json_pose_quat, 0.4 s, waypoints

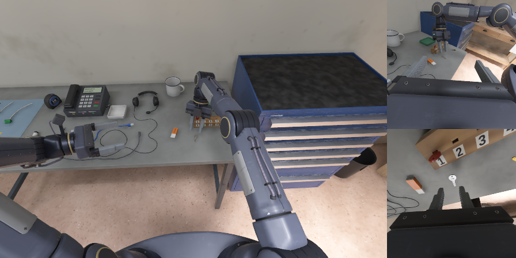R 608 -43 53, -38 18 -91, -37 -93 -3, 34. L 455 232 218, 37 -90 -20, -90 -41 14, 110. Camera 51 -2 709, 65 -3 -76, -5 -100 0
{"right": {"position": [0.608, -0.043, 0.053], "rotation": [0.053, -0.960, 0.181, 0.206], "gripper": 0.034}, "left": {"position": [0.455, 0.232, 0.218], "rotation": [0.388, 0.674, -0.383, 0.498], "gripper": 0.110}}

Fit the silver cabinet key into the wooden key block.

{"right": {"position": [0.608, -0.042, 0.040], "rotation": [0.035, -0.963, 0.161, 0.215]}, "left": {"rotation": [0.388, 0.674, -0.384, 0.498]}}
